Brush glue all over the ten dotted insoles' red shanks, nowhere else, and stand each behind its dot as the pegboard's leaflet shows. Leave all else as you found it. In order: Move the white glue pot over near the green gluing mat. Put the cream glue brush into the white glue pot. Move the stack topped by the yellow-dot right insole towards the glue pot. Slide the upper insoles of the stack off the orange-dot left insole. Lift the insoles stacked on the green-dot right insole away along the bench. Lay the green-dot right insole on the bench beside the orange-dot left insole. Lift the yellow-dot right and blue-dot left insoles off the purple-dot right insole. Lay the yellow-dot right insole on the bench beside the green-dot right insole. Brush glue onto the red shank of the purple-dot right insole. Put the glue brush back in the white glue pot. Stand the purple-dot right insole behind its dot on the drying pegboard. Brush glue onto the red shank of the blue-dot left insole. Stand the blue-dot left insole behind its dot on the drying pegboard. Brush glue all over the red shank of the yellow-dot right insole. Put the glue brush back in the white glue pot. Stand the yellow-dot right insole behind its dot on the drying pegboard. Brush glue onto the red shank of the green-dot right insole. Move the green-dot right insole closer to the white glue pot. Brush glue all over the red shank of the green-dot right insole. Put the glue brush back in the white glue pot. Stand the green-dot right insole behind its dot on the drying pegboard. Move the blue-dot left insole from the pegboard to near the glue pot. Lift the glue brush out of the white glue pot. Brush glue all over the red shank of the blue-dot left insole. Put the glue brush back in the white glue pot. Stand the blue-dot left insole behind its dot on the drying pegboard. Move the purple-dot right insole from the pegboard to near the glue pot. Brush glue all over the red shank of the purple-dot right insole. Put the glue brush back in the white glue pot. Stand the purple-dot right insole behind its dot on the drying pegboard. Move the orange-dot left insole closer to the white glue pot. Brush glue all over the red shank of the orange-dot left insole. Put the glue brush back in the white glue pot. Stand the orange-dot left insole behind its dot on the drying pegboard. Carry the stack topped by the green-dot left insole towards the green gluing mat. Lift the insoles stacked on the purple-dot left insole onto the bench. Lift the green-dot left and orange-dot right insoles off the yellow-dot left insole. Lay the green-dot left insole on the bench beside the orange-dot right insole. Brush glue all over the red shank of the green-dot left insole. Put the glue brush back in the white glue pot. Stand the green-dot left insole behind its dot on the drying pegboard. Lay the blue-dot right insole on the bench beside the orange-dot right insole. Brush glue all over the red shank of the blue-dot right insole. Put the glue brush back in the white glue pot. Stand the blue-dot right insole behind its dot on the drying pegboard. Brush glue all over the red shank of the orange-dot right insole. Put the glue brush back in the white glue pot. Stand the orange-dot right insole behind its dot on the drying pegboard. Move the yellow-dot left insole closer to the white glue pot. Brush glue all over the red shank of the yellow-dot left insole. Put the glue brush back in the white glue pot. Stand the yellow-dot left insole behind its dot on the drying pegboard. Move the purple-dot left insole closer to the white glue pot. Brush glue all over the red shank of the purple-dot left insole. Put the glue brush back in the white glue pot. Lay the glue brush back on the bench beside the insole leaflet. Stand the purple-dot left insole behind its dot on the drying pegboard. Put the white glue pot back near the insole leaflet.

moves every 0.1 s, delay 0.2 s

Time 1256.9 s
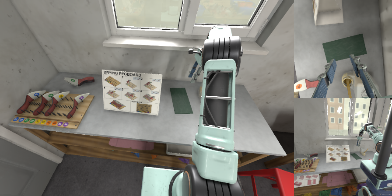C549 R580636410484599499495500600046e558550331 E506549

B500487500
B500482500
B500478500
B500474500
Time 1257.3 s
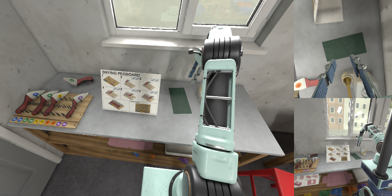C549 R580636410484599499495500600046e558550331 E506549

B500472500
B500469500
B500467500
B499465500
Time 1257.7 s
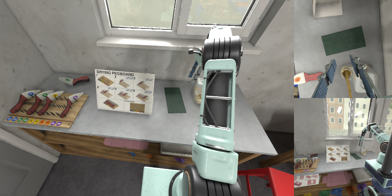C549 R580636410484599499495500600046e558550331 E506549

B499463500
R500500500 B500463500
B500464500
B500464500
